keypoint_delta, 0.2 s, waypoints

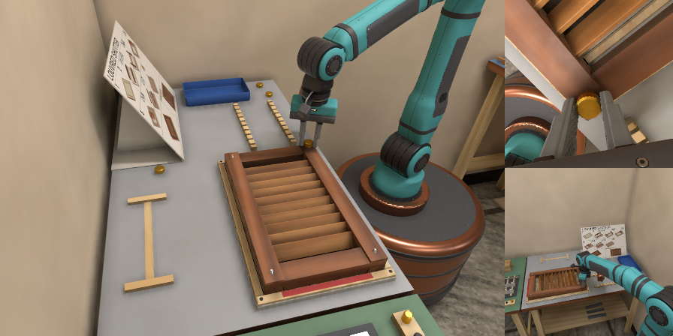R 158 536 796, -1 100 -1, -98 -1 20, 25. Camera 607, 1 62 78, 100 -2 0

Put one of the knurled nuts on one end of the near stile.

R500500500472500497529500505
